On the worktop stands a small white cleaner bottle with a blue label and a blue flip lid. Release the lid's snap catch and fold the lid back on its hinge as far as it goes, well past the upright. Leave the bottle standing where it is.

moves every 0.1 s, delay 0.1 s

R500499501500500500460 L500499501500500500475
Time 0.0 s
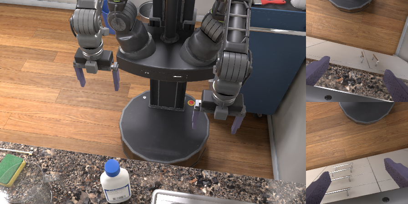C552 R453696422500600500599500484110e462612505 L547696378500600500599500484110e564621461

R501498499498500500460 L498499500499502501500
R501497496494499500460 L495498498496505503500
R502496490490498501500 L490496495493508504500
R504494483486497501460 L483494491491510506500
R506491476485497501500 L476493486491512507500
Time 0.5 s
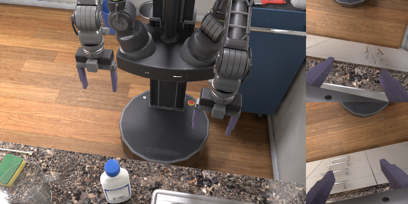C552 R454695418499599489599499486089e459612508 L543695376495600493597503475089e565620463

R508489470485497500500 L471491482491513507500
R508489466484497500500 L467492481490513507500
R508489466484497501500 L465492481490512507500
R508489467484497501500 L466492482490512507500
R508490466483497501500 L466493481490512507500
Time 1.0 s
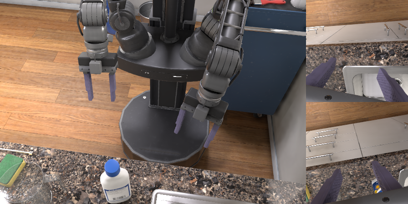C552 R458689401500592461600497493062e458612511 L526691366479596479587509452085e565621461

R509491466483497501500 L466494481490513507500
R509491466484497500500 L465495482490513508500
R509492467484497500500 L466496482490512508500
R508493467484497501500 L466497482490512507500
R508494467483497501500 L465498483490513507500
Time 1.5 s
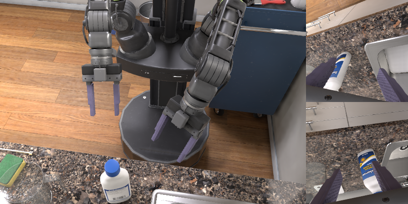C552 R463685382502577436600497499062e459612509 L507689355461587470572508431085e563624456

R509494467483496501500 L466499483490513508500
R508495471484496500500 L470499484490512508500
R506496476484497500500 L475499487490512507500
R505496483485498500500 L481499492491511506500
R504497490488498500500 L489498496493509505500
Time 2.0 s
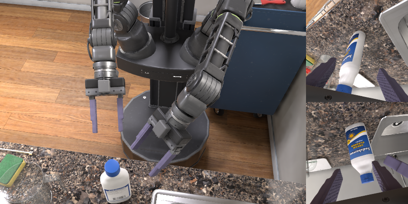C552 R467683366506555416600499506062e460613502 L491689346443575467552502415085e561631448

R502498496493498500500 L495498499496505504500
R501498500497499500500 L498499500498502502500
hold
hold
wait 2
R500499502
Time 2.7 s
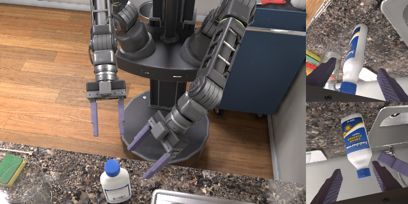C552 R468682364507547412600500508062e458613500 L488689345438571467546500411085e563633446

R500498503 L500498502
hold
R501499502 L500499502
hold
hold
R501498499500500500460 L497503499500503500500
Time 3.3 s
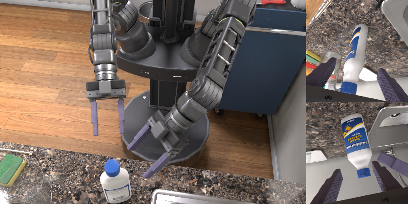C552 R468682364507547412600500508062e458613500 L488689345438571467546500411085e564632446

R501498496500500500460 L492508496500506500500
R502498492500500500460 L485516493500507500500
R502498488 L480521491500507500486
R503499482499499500460 L477524491500507501500
R504501478499499501460 L476524492500506501500
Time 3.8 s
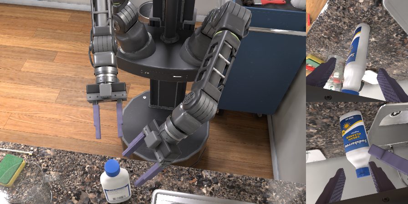C552 R469682359507547412600500508041e458615495 L481697342434571475536500407085e557644436

R504504476500499500464 L479522493
R505507477 L482518495499501500484
R503507483 L487512497
R503506489 L492507499
R502502495
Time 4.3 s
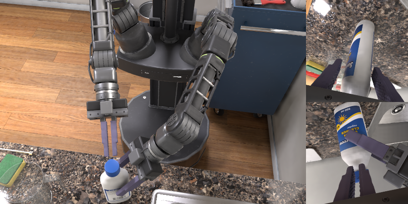C552 R470685347509547412600500510002e459618483 L471707338433571478532500405063e550654431

L499500501
hold
L500499501500500500470
hold
hold
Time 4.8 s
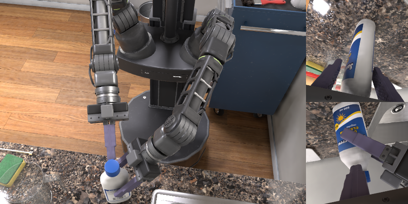C552 R471686346509547412600500510000e459619483 L470707338433571477532500405063e550655431

hold
hold
hold
hold
hold
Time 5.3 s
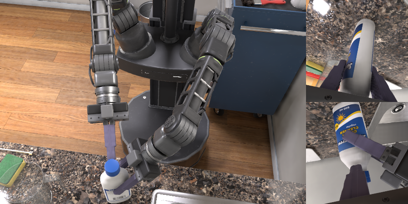C552 R471686346509547412600500510000e459619483 L470707338433571478532500405046e550655431

R501498499 L501501502
R501496497 L501502502
R501495498
R501493499 L500503501
R501491500
R501489500
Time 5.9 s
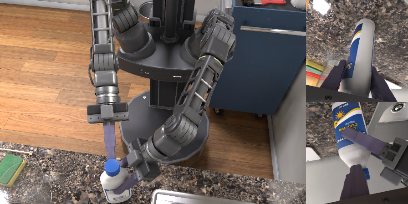C552 R471684344509547412600500510000e459619482 L470707338433570477532500405046e550655431

R501485497
R502486495
R503486491
R504486487
R504489483
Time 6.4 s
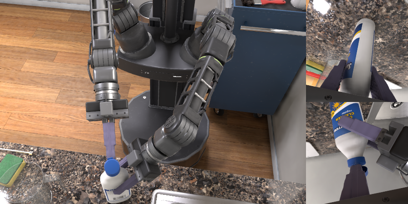C552 R472677341509547412600500510000e460619481 L470707338432570478532500405046e550655431

R504491481
R504494479
R505495478
R504498481
R503499486
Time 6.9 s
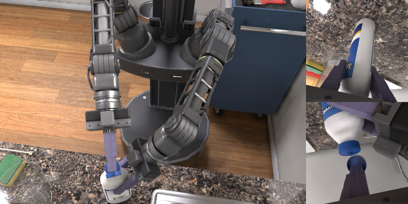C552 R474673330509547412600500510000e462624473 L470707338432570478532500405046e550655431

R503499490
R502500493
R501502496
R501502498
hold
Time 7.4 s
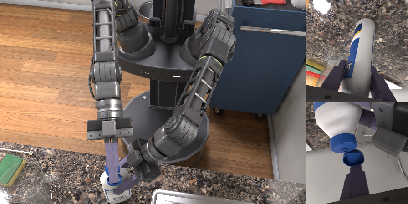C552 R475674324509547412600500510000e463627468 L470707338432570478532501405046e550655431

hold
L500499501500500500500
hold
hold
hold
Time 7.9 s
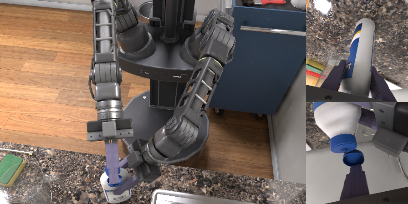C552 R475674324509547412600500510000e463627468 L470707338432570478532501405045e550656431

L500499502500500500500
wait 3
R500501502 L500499502500500500540
R499498503
R499493506500500501540
R498487512500500500540
R497484518500500500540 L501499501
R494485526500500500540 L503499502499500499500
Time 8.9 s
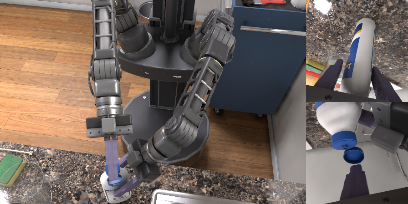C552 R475671326509547412600500510001e463625470 L470707338432570478532502405062e550656431

R494486532500500500540 L506498504
R492488537500500500540 L511490506499500499500
R492492539500500500540 L518481507499499500500
R492495539501500500533 L526472510500496500500
R492497537 L531467514500493500500
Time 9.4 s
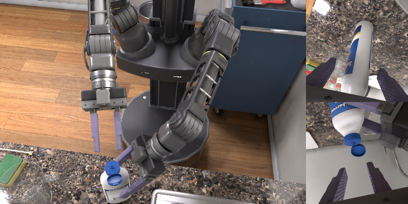C552 R470665346509546412600500510051e457616491 L476702340433570476533500406085e557645435

R493498531 L530467516500492500500
R495499526 L526470516500492500500
R497500518 L518479512501493499500
R498500512 L511486509501495499500
L505493505
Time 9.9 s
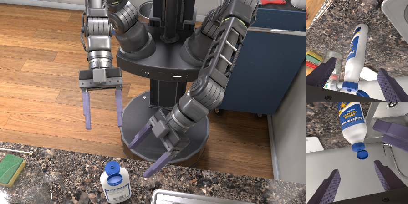C552 R467664359509547412600500510070e452614501 L489688347437570468545500411085e565632447

L502497502500499500500
hold
hold
hold
hold
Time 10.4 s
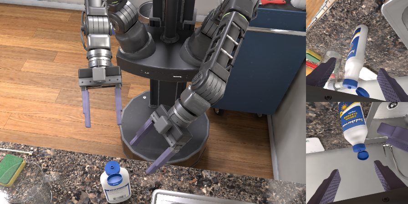C552 R467664360509547412600500510070e452614502 L490686348438571466548500412085e566630449

hold
hold
hold
hold
hold
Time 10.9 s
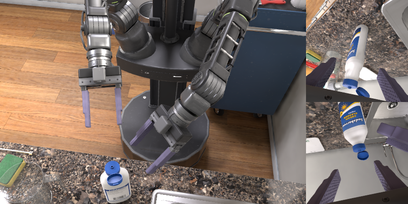C552 R467664360509547412600500510070e452614502 L490686348438571466548500412085e566630448

done
